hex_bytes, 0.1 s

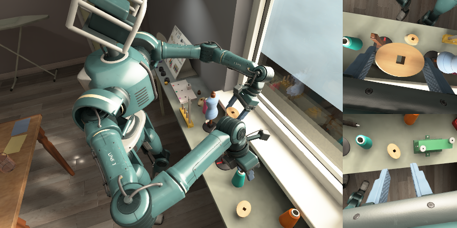R 195 606 323, 33 94 -9, 41 -23 -88, 36. L 226 640 623, -44 89 -10, -22 1 98, 80. Base. Camera 941, -5 71 71, 100 8 0

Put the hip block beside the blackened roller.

800800800800800800AB98287AE8158008008005B8800800800
